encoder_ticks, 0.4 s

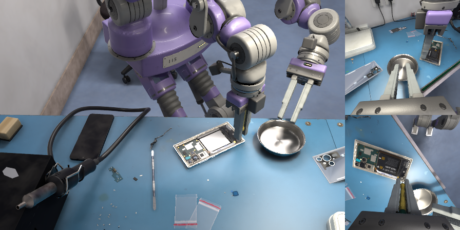R joints 6 20 115 1 80 -7, 454 -231 796, 0 0 -100, 0 100 0, 11. L joints -14 30 126 55 58 99, 512 -136 826, 26 -80 -54, -95 -30 0, 18. Torso joints 225. Camera 764 -653 1365, -58 42 -70, 64 77 -7
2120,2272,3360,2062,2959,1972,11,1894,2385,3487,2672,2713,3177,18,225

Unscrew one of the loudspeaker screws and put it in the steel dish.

2120,2275,3362,2061,2959,1323,0,1894,2386,3486,2672,2713,3177,18,225
